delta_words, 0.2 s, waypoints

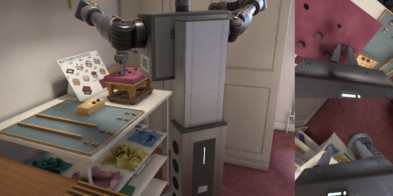R 401 322 1676, 0 100 0, 65 0 -76, 75. L -162 387 1587, 0 100 0, -21 0 -98, 21. Base. Camera 575, -1 33 94, 100 3 0

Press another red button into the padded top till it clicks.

R left 1 away 1 tipaway 0 L down 4 near 1 tipaway 0 close 9 B500500500
